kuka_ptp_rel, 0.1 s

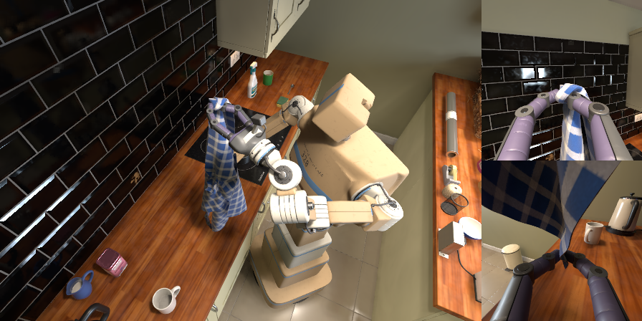R joints 42 19 -58 53 -23 32 121, 529 -32 1044, 40 90 -14, 91 -41 0, 0, tips 0 -7 147, 0 8 148. L joints 106 -9 27 51 -78 -39 140, 499 17 1755, 41 -89 22, -91 -42 0, 0, tips 0 6 147, 0 -8 148. Torso joints 689. Camera 625 515 2165, -24 -60 -77, -94 34 3

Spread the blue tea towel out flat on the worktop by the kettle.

R: PTP_REL {A1 0.02, A2 -0.03, A3 -0.01, A4 -0.06, A5 0.00, A6 0.02, A7 0.00}
